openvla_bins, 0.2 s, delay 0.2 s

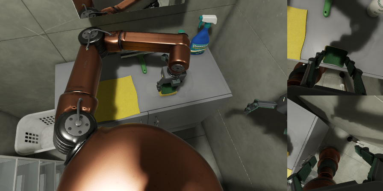R 462 100 600, 0 42 91, 85 48 -23, 138. L 127 -46 824, -1 32 95, 98 -19 7, 78. Camera 821, 0 -42 -91

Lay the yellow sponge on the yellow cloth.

128 128 128 128 128 128 255 94 129 128 129 128 128 138
